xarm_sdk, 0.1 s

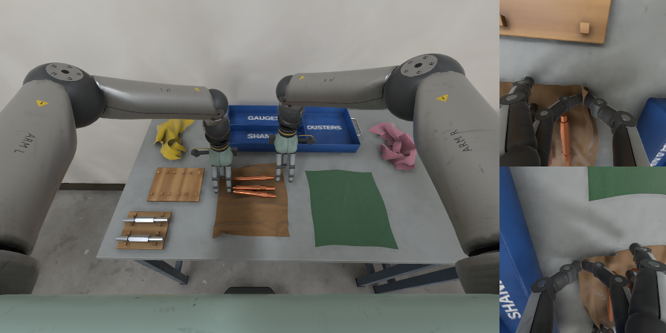R 605 -122 30, -9 0 -100, -100 0 9, 0, tips 0 -10 145, 23 77 145, 0 5 145, -23 77 145. L 574 94 17, 0 0 -100, 100 -1 0, 0, tips 0 11 143, 23 -79 145, 0 -7 144, -23 -80 145. Base. Head 0 54. Camera 129 0 673, 58 0 -82, 0 -100 0
right.set_servo_cartesian([605.1, -122.1, 29.6, 174.7, -0.1, -90.1])
right.set_gripper_position(0)
right.move_thumb(0.0, -10.2, 144.9)
right.move_index(23.0, 76.9, 145.4)
right.move_middle(0.0, 5.1, 145.5)
right.move_ring(-23.0, 77.1, 144.9)
left.set_servo_cartesian([573.6, 93.7, 16.5, 180.0, 0.1, 89.3])
left.set_gripper_position(0)
left.move_thumb(0.0, 10.7, 143.4)
left.move_index(23.0, -79.3, 144.6)
left.move_middle(0.0, -6.9, 144.0)
left.move_ring(-23.0, -79.7, 144.7)
base.move(0.0, 0.0, 0.0)
head.move(0.0, 54.4)

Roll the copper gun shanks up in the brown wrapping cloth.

right.set_servo_cartesian([604.4, -122.0, 31.6, 174.9, -0.4, -90.1])
right.move_thumb(0.0, 4.3, 138.0)
right.move_index(23.0, 77.9, 145.4)
right.move_middle(0.0, -14.8, 135.3)
right.move_ring(-23.0, 77.5, 144.7)
left.set_servo_cartesian([572.9, 93.8, 16.6, 180.2, 0.1, 89.3])
left.move_thumb(0.0, -0.9, 138.5)
left.move_index(23.0, -78.4, 145.0)
left.move_middle(0.0, 9.1, 136.1)
left.move_ring(-23.0, -79.0, 144.7)
base.move(0.1, 0.0, 0.0)
head.move(-0.2, 54.4)
